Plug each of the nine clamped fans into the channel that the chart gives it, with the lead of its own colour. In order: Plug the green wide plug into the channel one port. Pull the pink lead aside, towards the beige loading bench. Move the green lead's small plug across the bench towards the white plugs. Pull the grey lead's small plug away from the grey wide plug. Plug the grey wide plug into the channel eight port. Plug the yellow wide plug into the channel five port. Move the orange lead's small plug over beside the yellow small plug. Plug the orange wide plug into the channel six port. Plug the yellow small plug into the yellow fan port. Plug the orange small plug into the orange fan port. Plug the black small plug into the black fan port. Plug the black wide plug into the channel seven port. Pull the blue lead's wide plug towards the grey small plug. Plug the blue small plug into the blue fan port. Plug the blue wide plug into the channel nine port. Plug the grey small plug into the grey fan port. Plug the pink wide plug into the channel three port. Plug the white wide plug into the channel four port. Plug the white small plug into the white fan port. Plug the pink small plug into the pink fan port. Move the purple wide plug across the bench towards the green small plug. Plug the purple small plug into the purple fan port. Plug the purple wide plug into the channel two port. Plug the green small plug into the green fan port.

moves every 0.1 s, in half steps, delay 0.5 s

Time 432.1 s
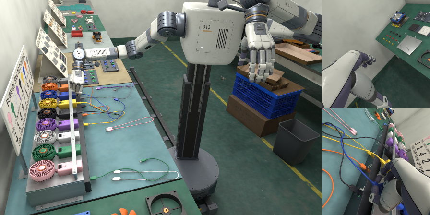C533 R398675543483597481530487405001t518535607i518558608m507545563r490543556l478542551e470627603 L573574421500600500496500600096t515512623i521394624m504394625r487393622l472396602e644554476

hold
R495498498504500502500t502516490i503485490
R496498498505500502500t502518489i503483489
R495496498498502499500
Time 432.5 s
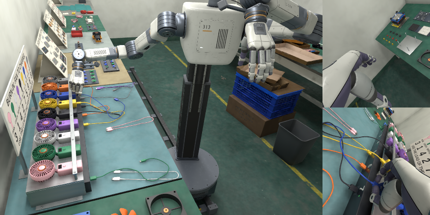C533 R398675543484597481530487405001t517535606i519558608m507545563r490543556l478542551e470627603 L573574421500600500496500600096t515512623i521394624m504394625r487393622l472396602e644554476

R494498499490506498500
R494498498496508500500
R493498497506508502500
R493498497506504502500
